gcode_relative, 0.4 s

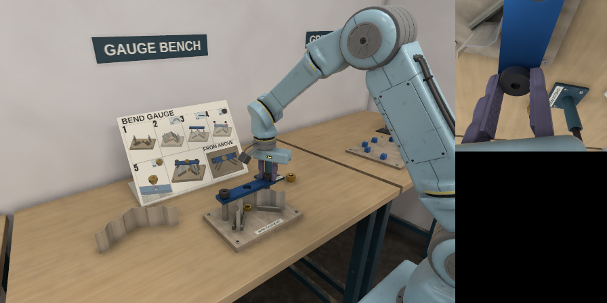R 538 62 109, 0 0 -100, 90 45 0, 28. Camera -10 550 492, 77 -51 -39, -56 -83 -3

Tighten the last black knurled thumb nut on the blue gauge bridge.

G91 G1 X-1.5 Y-10.9 Z-0.7 A0.1 B0.1 C-49.5 S0.0
